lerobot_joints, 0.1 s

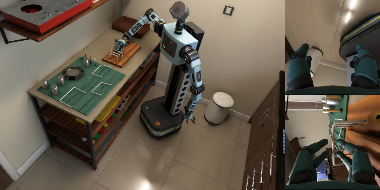R joints 91 108 -129 110 19 34 -136, 425 -373 950, 79 57 -22, -19 -11 -98, 20, tips 19 -18 131, 19 18 131, -19 19 131, -19 -18 132. L joints -13 33 -75 43 -122 17 -22, -63 328 447, -31 -5 -95, 70 -68 -19, 112, tips 19 66 131, 19 -66 131, -19 -66 131, -19 66 131. Torso joints 712. Base. Camera 1107 1199 2128, -39 -58 -72, -88 47 10
{"right_j1.pos": 90.7, "right_j2.pos": 108.0, "right_j3.pos": -129.3, "right_j4.pos": 110.5, "right_j5.pos": 19.4, "right_j6.pos": 34.3, "right_j7.pos": -136.1, "right_grip.pos": 18, "right_thumb_x.pos": 18.6, "right_thumb_y.pos": -17.9, "right_thumb_z.pos": 131.0, "right_index_x.pos": 18.6, "right_index_y.pos": 18.1, "right_index_z.pos": 130.7, "right_middle_x.pos": -18.6, "right_middle_y.pos": 18.6, "right_middle_z.pos": 130.9, "right_ring_x.pos": -18.6, "right_ring_y.pos": -18.4, "right_ring_z.pos": 131.6, "left_j1.pos": -12.5, "left_j2.pos": 32.6, "left_j3.pos": -75.1, "left_j4.pos": 42.7, "left_j5.pos": -122.2, "left_j6.pos": 16.8, "left_j7.pos": -22.0, "left_grip.pos": 100, "left_thumb_x.pos": 18.6, "left_thumb_y.pos": 66.1, "left_thumb_z.pos": 131.0, "left_index_x.pos": 18.6, "left_index_y.pos": -66.1, "left_index_z.pos": 131.0, "left_middle_x.pos": -18.6, "left_middle_y.pos": -66.1, "left_middle_z.pos": 131.0, "left_ring_x.pos": -18.6, "left_ring_y.pos": 66.1, "left_ring_z.pos": 131.0, "t1.pos": 712.3, "forward.pos": 0.0, "left.pos": 0.0, "turn_left.pos": 0.0}

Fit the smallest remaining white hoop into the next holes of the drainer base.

{"right_j1.pos": 89.7, "right_j2.pos": 109.3, "right_j3.pos": -128.7, "right_j4.pos": 110.4, "right_j5.pos": 18.3, "right_j6.pos": 35.6, "right_j7.pos": -135.6, "right_grip.pos": 18, "right_thumb_x.pos": 18.6, "right_thumb_y.pos": -18.4, "right_thumb_z.pos": 131.0, "right_index_x.pos": 18.6, "right_index_y.pos": 17.8, "right_index_z.pos": 130.7, "right_middle_x.pos": -18.6, "right_middle_y.pos": 18.3, "right_middle_z.pos": 130.8, "right_ring_x.pos": -18.6, "right_ring_y.pos": -18.6, "right_ring_z.pos": 131.6, "left_j1.pos": -12.5, "left_j2.pos": 32.6, "left_j3.pos": -75.1, "left_j4.pos": 42.7, "left_j5.pos": -122.2, "left_j6.pos": 16.8, "left_j7.pos": -22.0, "left_grip.pos": 100, "left_thumb_x.pos": 18.6, "left_thumb_y.pos": 66.1, "left_thumb_z.pos": 131.0, "left_index_x.pos": 18.6, "left_index_y.pos": -66.2, "left_index_z.pos": 131.0, "left_middle_x.pos": -18.6, "left_middle_y.pos": -66.2, "left_middle_z.pos": 131.0, "left_ring_x.pos": -18.6, "left_ring_y.pos": 66.2, "left_ring_z.pos": 131.0, "t1.pos": 712.3, "forward.pos": 0.1, "left.pos": 0.1, "turn_left.pos": 0.0}
